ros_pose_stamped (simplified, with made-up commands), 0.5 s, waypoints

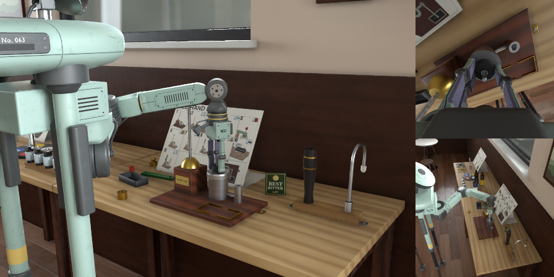R 718 -13 126, 0 0 -100, -46 -89 0, 38. Base. Camera -337 -817 522, 76 61 -23, 62 -78 -2
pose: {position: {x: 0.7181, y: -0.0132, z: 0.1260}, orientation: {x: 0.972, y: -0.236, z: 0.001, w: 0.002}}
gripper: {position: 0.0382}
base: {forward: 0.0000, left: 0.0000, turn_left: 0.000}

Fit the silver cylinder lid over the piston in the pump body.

gripper: {position: 0.0532}
base: {forward: 0.0000, left: -0.0001, turn_left: 0.000}
